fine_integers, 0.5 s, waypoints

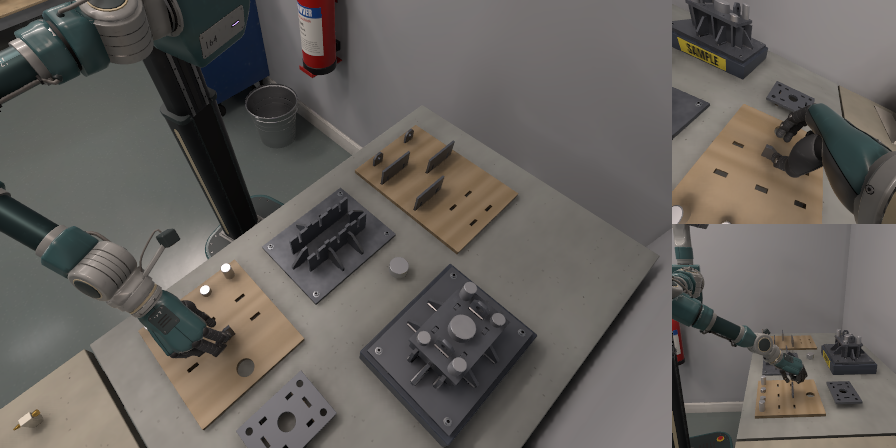R 412 -455 930, 15 26 -95, 96 -28 8, 25, tips 15 27 124, 24 67 125, 7 67 125, -10 40 66, -21 40 59. Base. Camera 730 -512 1641, -30 44 -84, 85 53 -2
41185,-45451,93021,-23850,-18168,-4258,2476,1536,2678,12408,2414,6652,12510,667,6657,12527,-1030,4044,6638,-2138,3956,5909,0,0,0

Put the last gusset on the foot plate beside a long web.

41211,-45455,90359,-23828,-18132,-4138,1366,1543,3214,12409,2417,6060,12515,667,5913,12534,-1033,4047,6656,-2108,3958,5909,-6,-3,0
